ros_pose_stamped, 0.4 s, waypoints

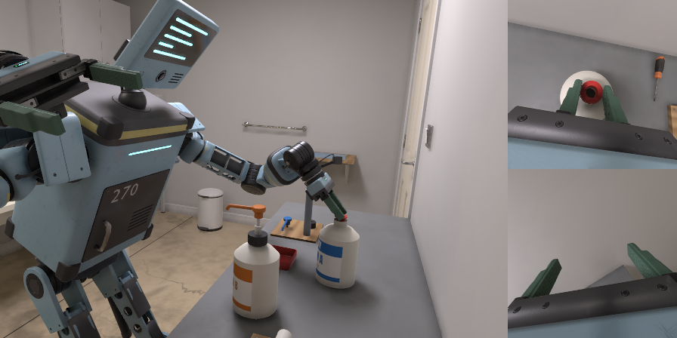R 437 -449 1315, 99 0 -12, -5 -92 -39, 110. L 624 259 995, 66 1 -75, 1 -100 0, 35. Base. Camera 753 -753 1329, -37 91 -21, 92 38 4
right_pose: {position: {x: 0.4369, y: -0.4490, z: 1.3149}, orientation: {x: -0.734, y: 0.152, z: -0.649, w: 0.132}}
right_gripper: {position: 0.1100}
left_pose: {position: {x: 0.6236, y: 0.2594, z: 0.9948}, orientation: {x: -0.935, y: -0.003, z: -0.354, w: 0.002}}
left_gripper: {position: 0.0347}
base: {forward: 0.0000, left: 0.0000, turn_left: 0.000}

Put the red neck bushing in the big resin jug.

right_pose: {position: {x: 0.4380, y: -0.4481, z: 1.3153}, orientation: {x: -0.734, y: 0.151, z: -0.649, w: 0.132}}
left_pose: {position: {x: 0.6237, y: 0.2594, z: 0.9938}, orientation: {x: -0.938, y: -0.010, z: -0.347, w: 0.004}}
left_gripper: {position: 0.0467}
base: {forward: 0.0000, left: -0.0002, turn_left: 0.000}
